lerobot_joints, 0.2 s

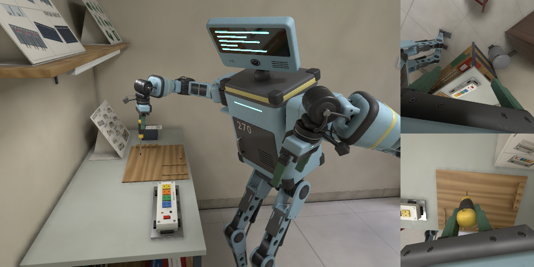R joints 93 81 -66 106 -94 94 30, 430 -489 246, 9 -3 -100, -12 -99 2, 31. L joints 10 93 34 119 116 -99 -44, 340 401 363, 5 -25 -97, 98 18 0, 110. Torso joints 463. Base. Camera 881 819 715, -50 -79 -35, -85 52 2
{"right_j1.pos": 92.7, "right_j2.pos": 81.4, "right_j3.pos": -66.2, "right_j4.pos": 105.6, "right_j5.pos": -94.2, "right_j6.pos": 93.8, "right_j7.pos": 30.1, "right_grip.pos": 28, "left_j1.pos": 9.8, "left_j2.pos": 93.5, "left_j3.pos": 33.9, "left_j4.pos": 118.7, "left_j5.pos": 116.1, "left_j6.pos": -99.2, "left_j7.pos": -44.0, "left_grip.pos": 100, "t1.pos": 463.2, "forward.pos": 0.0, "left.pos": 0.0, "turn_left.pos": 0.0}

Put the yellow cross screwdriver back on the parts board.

{"right_j1.pos": 91.2, "right_j2.pos": 84.9, "right_j3.pos": -65.5, "right_j4.pos": 100.0, "right_j5.pos": -94.5, "right_j6.pos": 91.5, "right_j7.pos": 25.3, "right_grip.pos": 20, "left_j1.pos": 9.8, "left_j2.pos": 93.5, "left_j3.pos": 33.9, "left_j4.pos": 118.7, "left_j5.pos": 116.1, "left_j6.pos": -99.2, "left_j7.pos": -44.0, "left_grip.pos": 100, "t1.pos": 463.3, "forward.pos": 0.1, "left.pos": 0.1, "turn_left.pos": 0.0}
